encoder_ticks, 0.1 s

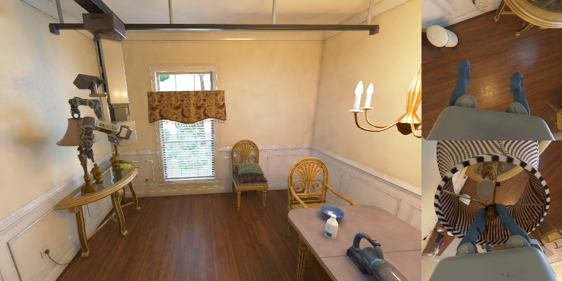R joints 169 17 -58 71 13 -89 -173, 223 -563 819, -1 0 -100, -98 -20 1, 15. L joints 118 7 58 121 38 2 126, 293 -14 498, 10 -31 -95, -96 -27 -2, 72. Torso joints 828. Base. Camera 568 1707 1006, -70 -68 -24, -69 72 -2
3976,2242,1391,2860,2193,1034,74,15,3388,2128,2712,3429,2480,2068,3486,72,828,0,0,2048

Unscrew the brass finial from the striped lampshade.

3976,2244,1392,2862,2189,1039,73,0,3388,2128,2712,3429,2480,2068,3486,72,828,0,0,2048
